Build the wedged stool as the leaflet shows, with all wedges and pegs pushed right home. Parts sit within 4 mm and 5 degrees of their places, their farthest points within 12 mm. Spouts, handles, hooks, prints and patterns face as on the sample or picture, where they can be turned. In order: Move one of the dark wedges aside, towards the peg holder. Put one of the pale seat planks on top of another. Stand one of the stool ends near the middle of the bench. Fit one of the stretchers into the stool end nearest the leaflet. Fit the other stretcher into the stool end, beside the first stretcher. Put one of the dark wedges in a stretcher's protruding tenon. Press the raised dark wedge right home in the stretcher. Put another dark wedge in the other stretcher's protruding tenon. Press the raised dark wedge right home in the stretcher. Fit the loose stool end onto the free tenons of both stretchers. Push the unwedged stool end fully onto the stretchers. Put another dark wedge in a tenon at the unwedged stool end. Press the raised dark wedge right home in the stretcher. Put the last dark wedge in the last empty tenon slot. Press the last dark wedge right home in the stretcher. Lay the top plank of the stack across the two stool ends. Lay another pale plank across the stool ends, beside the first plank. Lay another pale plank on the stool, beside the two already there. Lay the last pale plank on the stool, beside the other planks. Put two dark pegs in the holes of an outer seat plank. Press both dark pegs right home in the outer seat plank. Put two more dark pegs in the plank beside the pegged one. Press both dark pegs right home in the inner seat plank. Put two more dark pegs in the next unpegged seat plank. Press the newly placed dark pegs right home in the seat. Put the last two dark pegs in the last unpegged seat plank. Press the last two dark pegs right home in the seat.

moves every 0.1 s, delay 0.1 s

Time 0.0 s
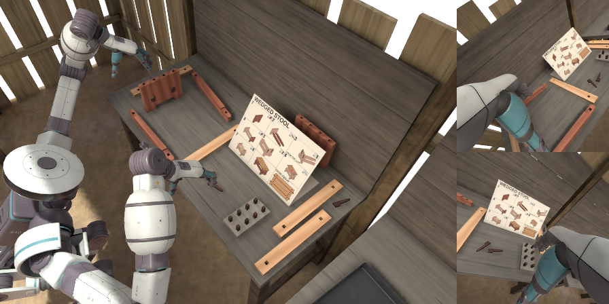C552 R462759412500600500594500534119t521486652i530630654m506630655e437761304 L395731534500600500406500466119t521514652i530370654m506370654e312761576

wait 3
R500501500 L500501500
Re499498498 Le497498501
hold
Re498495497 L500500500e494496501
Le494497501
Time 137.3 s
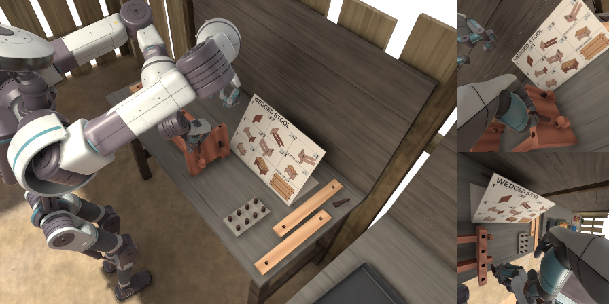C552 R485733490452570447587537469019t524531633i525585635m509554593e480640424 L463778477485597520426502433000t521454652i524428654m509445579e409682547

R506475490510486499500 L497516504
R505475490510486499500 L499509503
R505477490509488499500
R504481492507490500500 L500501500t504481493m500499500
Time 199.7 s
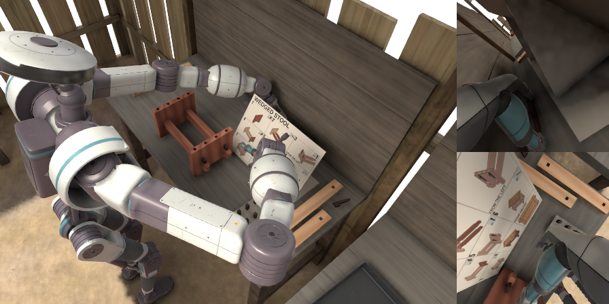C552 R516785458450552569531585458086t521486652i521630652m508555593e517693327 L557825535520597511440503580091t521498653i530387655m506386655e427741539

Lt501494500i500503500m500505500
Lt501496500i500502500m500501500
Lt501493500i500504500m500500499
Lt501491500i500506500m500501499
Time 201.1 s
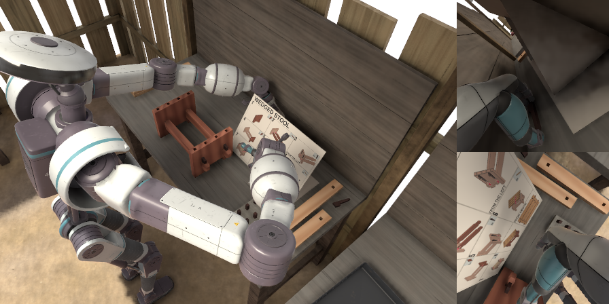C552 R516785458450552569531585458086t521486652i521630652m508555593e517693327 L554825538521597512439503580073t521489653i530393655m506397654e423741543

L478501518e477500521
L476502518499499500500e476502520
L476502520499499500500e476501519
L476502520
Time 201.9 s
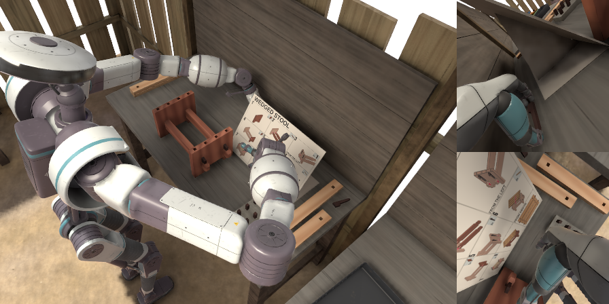C552 R516785458450552569531585458086t521486652i521630652m508555593e517693327 L535824553520597513438503578072t520488653i530394655m506397654e404741558

L476503521499503500500
L477502520499503500500
L479503518499503500500
L483503515500502500500
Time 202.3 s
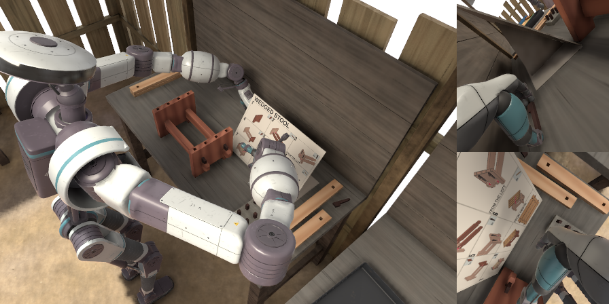C552 R516785458450552569531585458086t521486652i521630652m508555593e517693327 L525824561521597512441503581072t520488653i530394655m506397654e395740563

L488503510500502501500
L492503506t501496500i500504500m500501500
Lt501500500i500500501m500501500
Lt500501500i500499500m500499500
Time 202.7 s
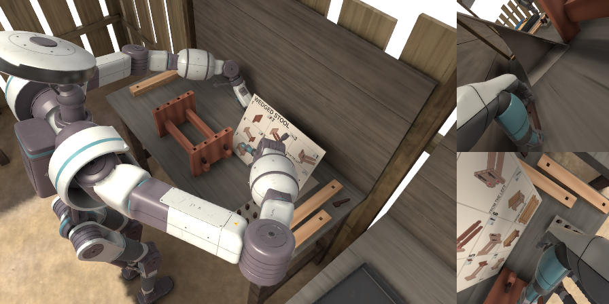C552 R516785458450552569531585458086t521486652i521630652m508555593e517693327 L520825566521597511443503582072t520488653i530394655m506397654e391741565

hold
Lt500501500i500500499m500498500
Li500499500m500498500
Lt500505500i500495500m500494500
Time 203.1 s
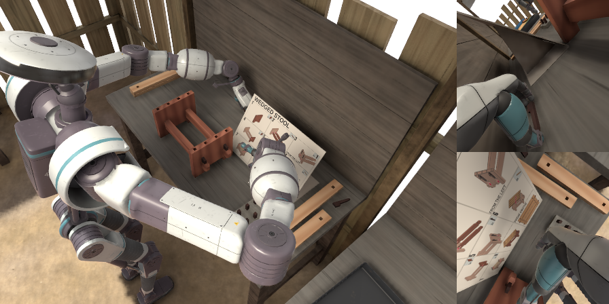C552 R516785459450552569531585458086t521486652i521630652m508555593e517693327 L519825566521597511443503582076t520490653i530392654m506395654e391741565

Lt501510500i500491500m500491500
Lt502510500i500489500m500492501
Lt502508500i500494500
Lt502505500i500501500m500498500
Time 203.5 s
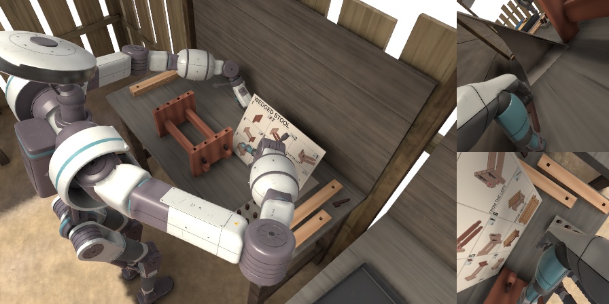C552 R516785458450552569531585458086t521486652i521630652m508555593e517693327 L520825566521597511443503582096t520499653i530381655m506386655e391741565

Li500504500
Li500504500
Lt501498500
Lt500497500
Lt500496501i500502500m500501500
Lt499497500i501500500m500500501
Li500499500m500500501
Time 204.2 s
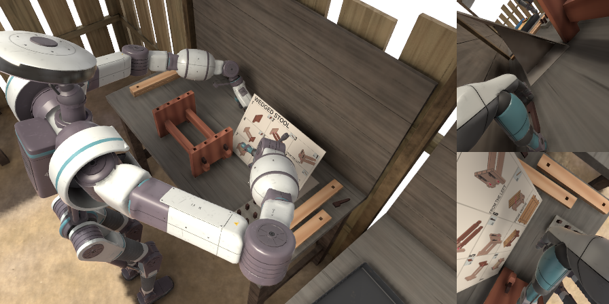C552 R516785459450552569531585458086t521486652i521630652m508555593e517693327 L520825566521597511443503582095t522501653i530386655m506385654e391741565

Lt500498500i500499500m500499500
Lm500500499
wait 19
Lt501499500
hold
Lt501499501
hold
hold
Lt501499500
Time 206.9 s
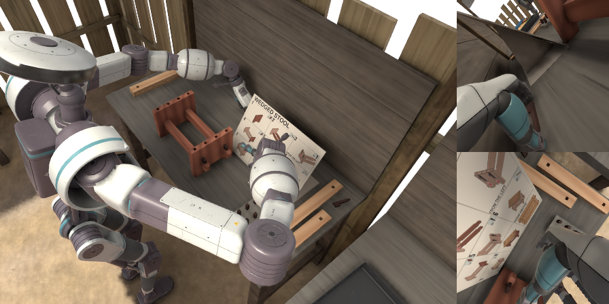C552 R516785458450552569531585458086t521486652i521630652m508555593e517693327 L520825566521597511443503582094t521499654i530385655m506385654e391741565

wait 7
Lt502499499
hold
hold
Lt501500500
hold
hold
Lt500500501
hold
hold
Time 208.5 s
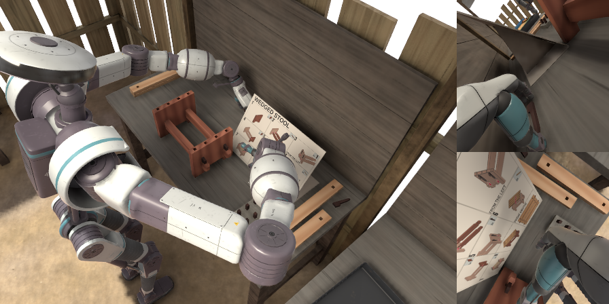C552 R516785458450552569531585458086t521486652i521630652m508555593e517693327 L520825566521597511443503582094t522499653i530385655m506385654e391741565

hold
hold
hold
Lt500501500
hold
hold
hold
hold
hold
Lt499501499
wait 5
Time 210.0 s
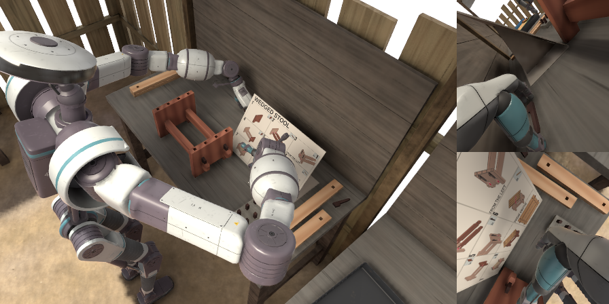C552 R516785458450552569531585458086t521486652i521630652m508555593e517693327 L520825566521597511443503582095t521500653i530385655m506385654e391741565

hold
Lt500500501
hold
hold
Lt501499500
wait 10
Lt501499500
hold
hold
hold
hold
hold
Lt501498500
hold
hold
hold
Lt501499501
hold
hold
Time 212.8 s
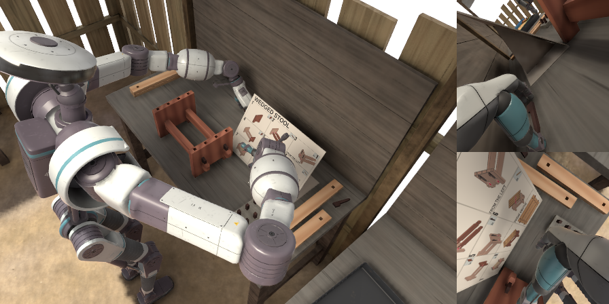C552 R516785458450552569531585458086t521486652i521630652m508555593e517693327 L520825566521597511443503582094t521499653i530385655m506385654e391741565

hold
hold
Lt501500500
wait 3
Lt501500499
hold
hold
Lt501500500
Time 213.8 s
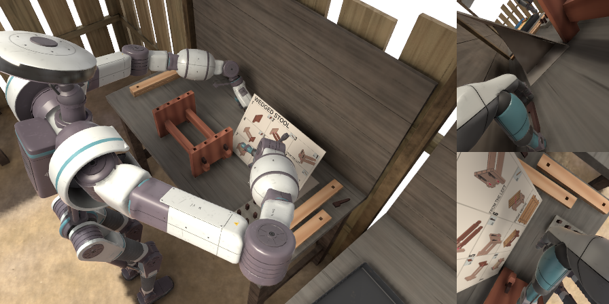C552 R516785458450552569531585458086t521486652i521630652m508555593e517693327 L520825566521597511443503582094t521499653i530385655m506385654e391741565

hold
Lt501500500
hold
hold
Lt501500501
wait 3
Lt501501500
hold
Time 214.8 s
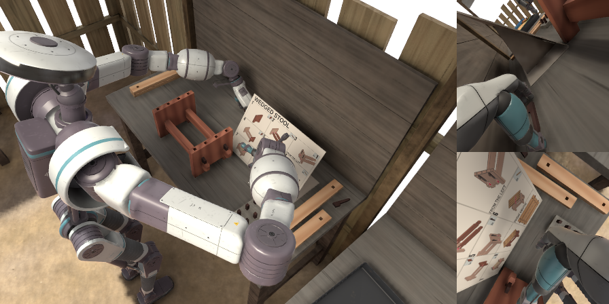C552 R516785458450552569531585458086t521486652i521630652m508555593e517693327 L520825566521597511443503582094t521499654i530385655m506385654e391741565

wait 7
Lt501501499
hold
hold
hold
Lt500501500
hold
hold
hold
Lt500500501
Lt500499501
hold
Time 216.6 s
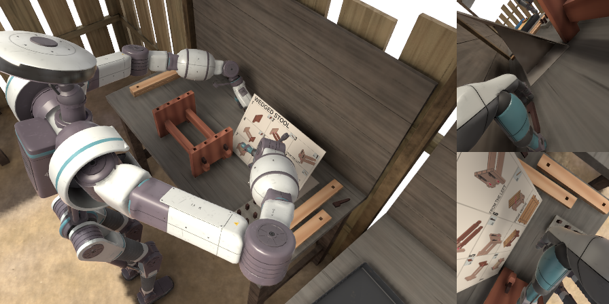C552 R516785458450552569531585458086t521486652i521630652m508555593e517693327 L520825566521597511443503582095t521500653i530385655m506385654e391741565

hold
hold
hold
hold
Lt500499500
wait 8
Lt500499499
hold
hold
Lt500499500
hold
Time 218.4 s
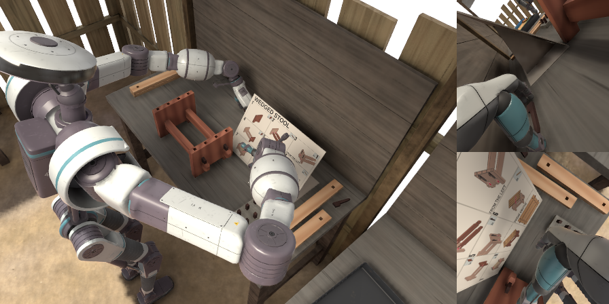C552 R516785459450552569531585458086t521486652i521630652m508555593e517693327 L520825566521597511443503582094t521499653i530385655m506385654e391741565

hold
L500498500t500499501
L500495500
L500489501
L500483501t500501500
L500481501e497488507
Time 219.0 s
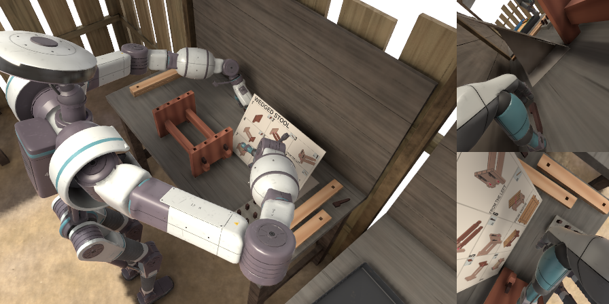C552 R516785459450552569531585458086t521486652i521630652m508555593e517693327 L520822566521597511443503582093t521498653i530385655m506385654e390740566

L499481501e497488507
L500485500e497492504
L500490500499500500500e498495502
L500496500
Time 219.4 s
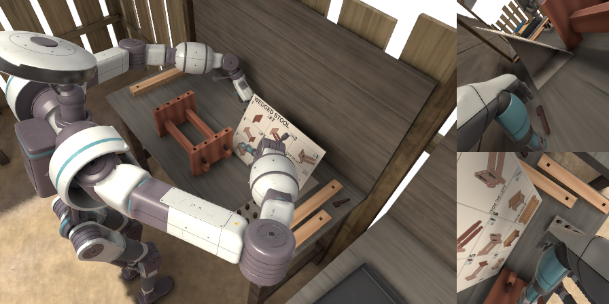C552 R516785459450552569531585458086t521486652i521630652m508555593e517693327 L519815566521597511443503582094t521499653i530385655m506385654e389736568

hold
hold
hold
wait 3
L500500500 B499502500
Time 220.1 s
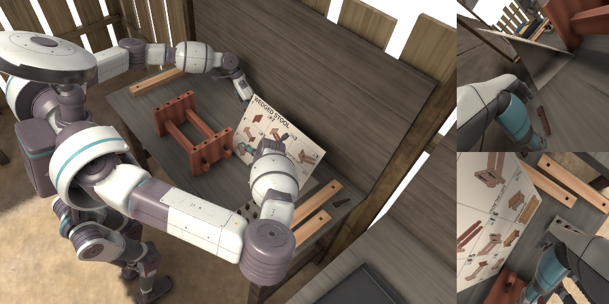C552 R516785459450552569531585458086t521486652i521630652m508555593e517693327 L519814566521597510443503582094t521499653i530385655m506385654e389735569

B495507500
B490515500
B485522501
B481528501
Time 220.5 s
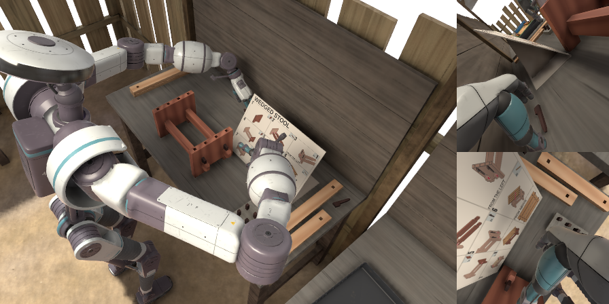C552 R512786460450552569531586458086t521486652i521630652m508555593e513693328 L515814567520597510443503582094t521499653i530385655m506385654e386735570

B478532501
B478533501
B479531501
B481528501
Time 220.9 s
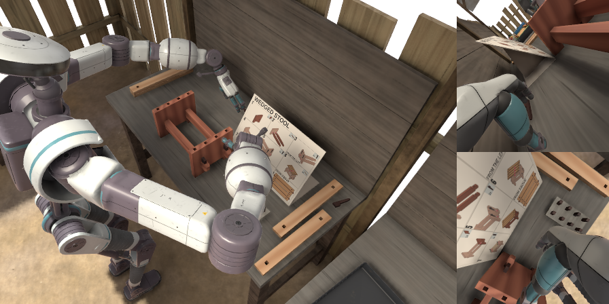C552 R495785466450552569531585458086t521486652i521630652m508555593e499693333 L498814573521597510443504582094t521499653i530385655m506385654e370735574

B484524501
B489517500
B494509500
hold
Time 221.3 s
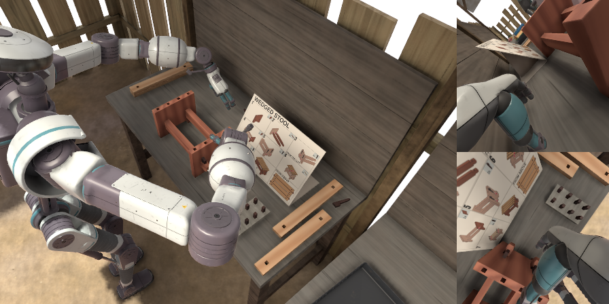C552 R484785469450552569532585458086t521486652i521630652m508555593e487693338 L487814577521597510443504582094t521499653i530385655m506385654e358735578

hold
hold
hold
hold
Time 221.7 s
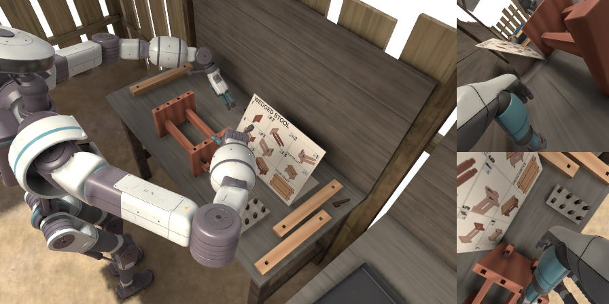C552 R486786469450552569531585458086t521486652i521630652m508555593e487693338 L488814576521597510443503582094t521499653i530385655m506385654e357735578

hold
hold
hold
hold
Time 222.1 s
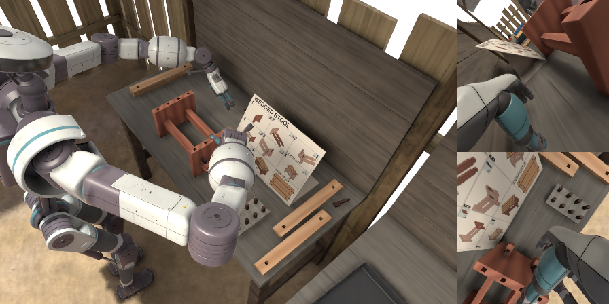C552 R485785469450552569531585458086t521486652i521630652m508555593e486693338 L487814577521597510443504582094t521499653i530385655m506385654e357735579

hold
hold
hold
hold
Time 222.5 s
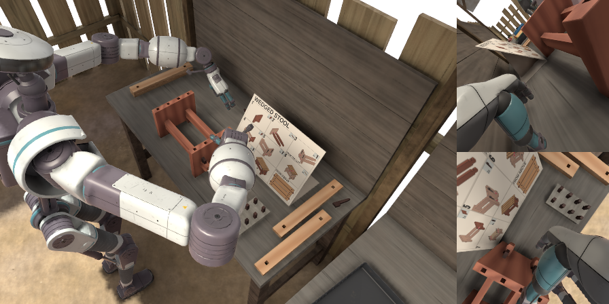C552 R485785469450552569531585458086t521486652i521630652m508555593e486693338 L488814577521597510443504582094t521499653i530385655m506385654e357735579

Lt500501500i499499500m500504500
Lt500505500i497495500m500521493
Lt500509500i494493500m501549472
Lt501508500i493488498m502551451
Lt500508499i495492499m503532451
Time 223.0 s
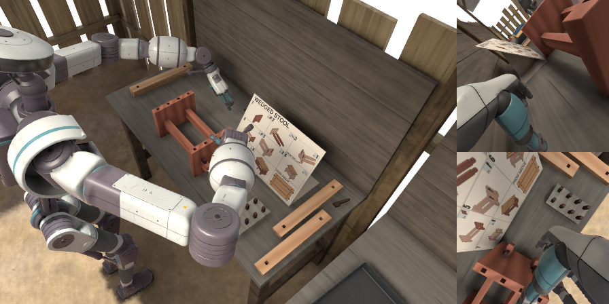C552 R485785469450552569531585458086t521486652i521630652m508555593e486693338 L488814577521597510443503582088t521505653i526379655m506413643e357735579

Lt500506499i498495499
Lm501503489
Lm500501496
hold
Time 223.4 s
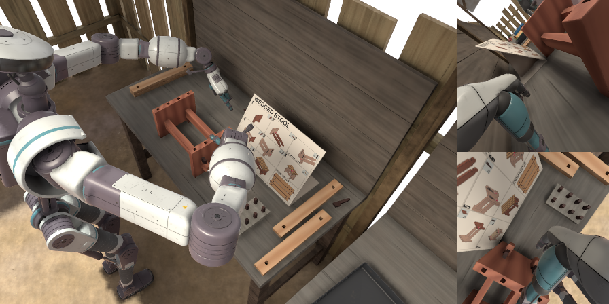C552 R485785469450552569531585458086t521486652i521630652m508555593e486693338 L488814577521597510443504582085t521513652i522371653m509445595e357735579

hold
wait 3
L502500500500498500500t500494502i499508502
L504500499500495500500t500490501i499512502
L506501498499491500500t500488501i500513501
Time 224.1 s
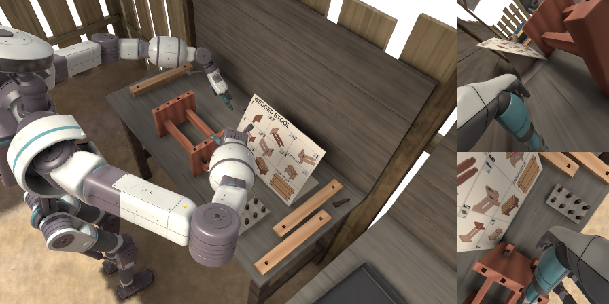C552 R485785469450552569531585458086t521486652i521630652m508555593e486693338 L488814577521597511441504581080t521511653i521376654m509446593e357735579

L509501497499488500500t500489500i500511500
L511501497499484501500t500490500i500510500
L513501496499482501500t500490500i500510500
L514501496499481500500t500491499i500510494e505489502
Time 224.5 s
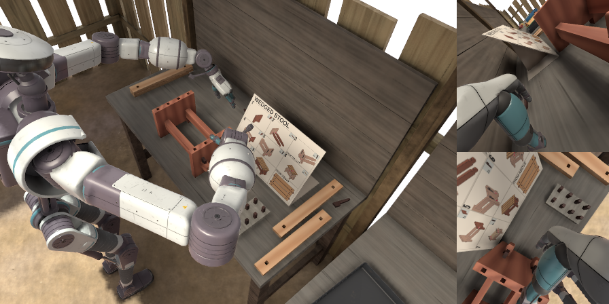C552 R485785469450552569531585458086t521486652i521630652m508555593e486693338 L492814576517598513426504567057t522496653i521391655m509446593e358734579

L514502496499481500500t500490494i501510488
L515500497499481500500t502489487i503509484
L514502496499481500500t502490483i503508487
L514501496499481500500t502494486i502508493
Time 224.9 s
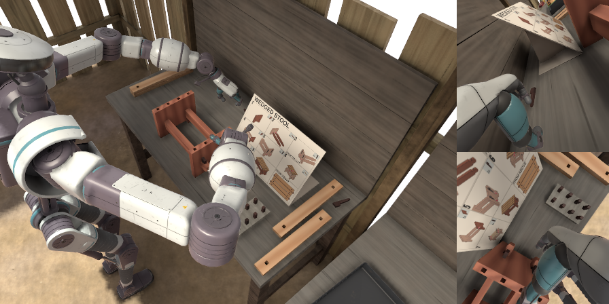C552 R485785469450552569531585458086t521486652i521630652m508555593e486693338 L498815574512598515410504544034t523481644i524406640m509446593e361730579

L514501496499481500500t500494493i501509498
L514501496499480500500t500492497i501506499
L514501497499480501500t500490499i501505500e516495493
L514502497499481501500i500504500
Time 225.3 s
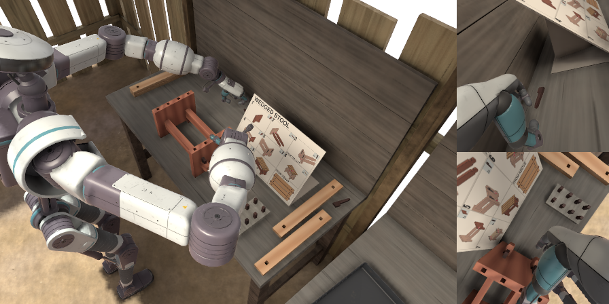C552 R485785469450552569531585458086t521486652i521630652m508555593e486693338 L504816573506599516401504516020t524472633i526416635m509446593e366727577

L515501497500481500500t500498500i500503500
L514502497500480500500t500499500
L514501497499480501500t500499500
L514501497499481501500t500501500i500501500
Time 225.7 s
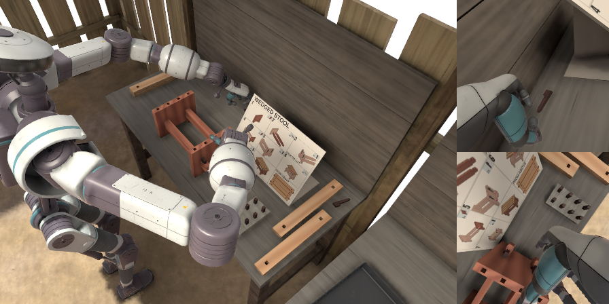C552 R485785469450552569531585458086t521486652i521630652m508555593e486693338 L510816572501599515401503488014t524466633i526419635m509446593e373728573

L514502496500481501500t500499499i500503499m500500498e521504484
L514503497500481501500t500499500i500501500m499500500e522503483
L513503498500482501500t500498500i500501500m500500499e521504482
L510506498500485501500i500498500m500500501e517506483
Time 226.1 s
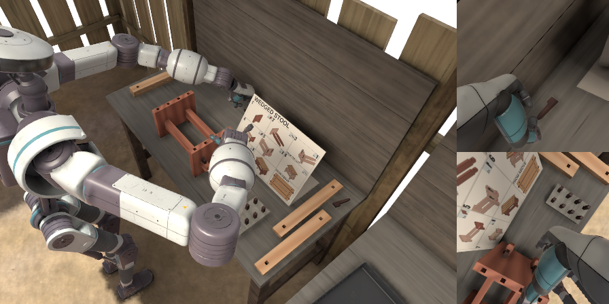C552 R485785469450552569531585458086t521486652i521630652m508555593e486693338 L516817571495599513408501461012t524465633i526421635m508446592e382730566

L507508498500489500500e513505486
L504508499500494500500i500499500
L501506500
L500504500500499500500
